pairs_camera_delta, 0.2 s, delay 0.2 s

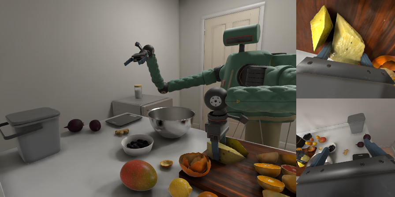R -101 -231 1074, -50 58 -64, -81 -6 58, 110. L 276 206 635, 12 98 15, -64 19 -75, 75. Camera 1283, -5 -98 -20

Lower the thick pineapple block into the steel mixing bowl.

R: position x=+0 y=+0 z=+0 rotation rx=-0.1 ry=+0.0 rz=+0.1 | L: position x=-3 y=-28 z=-7 grip=-2
